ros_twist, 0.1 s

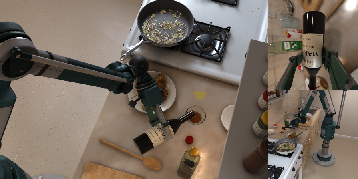R 759 -116 978, 1 -79 -61, -5 61 -79, 72. Camera 448 -535 2349, 18 43 -89, 90 -43 -2

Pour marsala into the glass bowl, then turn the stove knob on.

twist: {linear: {x: 0.003, y: 0.001, z: 0.000}, angular: {x: 0.00, y: 0.00, z: 0.00}}
gripper: {position: 0.063}
